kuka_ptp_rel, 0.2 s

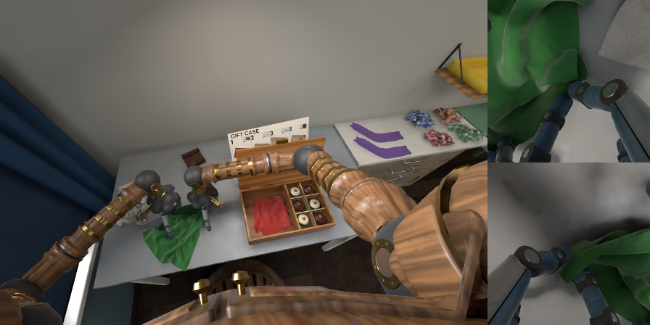R joints 17 53 -105 95 51 -82 -4, 492 97 31, 0 0 -100, 1 100 0, 0, tips 0 -8 179, 116 0 177, 0 11 179, -116 0 177. L joints 77 47 -114 114 41 -90 -44, 494 261 48, 0 0 -100, 1 100 0, 0, tips 0 12 179, 115 0 177, 0 -7 179, -115 0 177. Torso joints 503. Base. Camera 106 -11 935, 55 -11 -83, -19 -98 0

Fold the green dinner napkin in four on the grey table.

R: PTP_REL {A1 0.29, A2 -0.30, A3 -0.37, A4 -0.38, A5 -0.32, A6 0.46, A7 -0.31}
R: GRIP(0.0)
L: GRIP(0.5)
